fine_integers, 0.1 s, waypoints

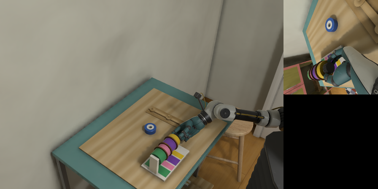R 468 -200 94, 48 88 0, 57 -31 -76, 36, tips 15 21 124, 24 72 125, 6 72 125, -10 41 62, -22 40 56. Base. Camera 501 689 1021, 11 -78 -62, -99 -15 2
46808,-20000,9399,-16421,-1716,-9400,3587,1458,2101,12414,2377,7163,12516,639,7211,12479,-967,4098,6229,-2188,4048,5609,0,0,0

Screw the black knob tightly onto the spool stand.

46930,-20007,9242,-16460,-4652,-12095,3371,1496,2351,12414,2376,6967,12515,638,7023,12478,-967,4045,6468,-2138,3998,5855,29,20,-1
